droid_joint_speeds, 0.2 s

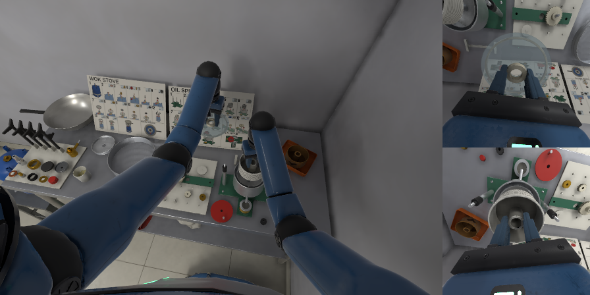R joints -21 28 81 0 -108 0, 561 -32 237, 0 0 -100, -36 93 0, 30. L joints -6 48 57 0 -104 0, 686 156 300, 0 0 -100, 10 100 0, 38. Torso joints 835. Base. Camera 103 13 951, 58 10 -81, 17 -98 0

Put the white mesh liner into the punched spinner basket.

[-0.01, 0.00, -0.04, 0.00, 0.04, 0.01, 1.00, 0.00, 0.00, 0.00, 0.00, 0.00, 0.00, 1.00, 0.000, 0.000, 0.000, 0.00]
